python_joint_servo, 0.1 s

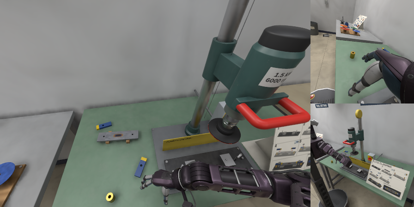R joints 29 56 -77 137 46 -37 25, 236 -10 108, -29 33 -90, 55 83 12, 81, tips 13 -11 103, 20 89 104, 5 90 105, -9 34 56, -18 33 50. Torso joints 804. Base. Camera 132 -6 668, 72 -6 -69, -8 -100 0
arm.servo_j([0.505, 0.984, -1.335, 2.385, 0.809, -0.644, 0.438])
arm.gripper.move(0.081)
arm.move_thumb(0.013, -0.011, 0.103)
arm.move_index(0.020, 0.089, 0.104)
arm.move_middle(0.005, 0.090, 0.105)
arm.move_ring(-0.009, 0.034, 0.056)
arm.move_little(-0.018, 0.033, 0.050)
torso.move(0.804)
base.move(0.000, 0.000, 0.000)

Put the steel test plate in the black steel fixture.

arm.servo_j([0.504, 0.987, -1.336, 2.385, 0.809, -0.641, 0.436])
arm.move_thumb(0.013, -0.010, 0.103)
base.move(0.002, 0.011, -0.006)
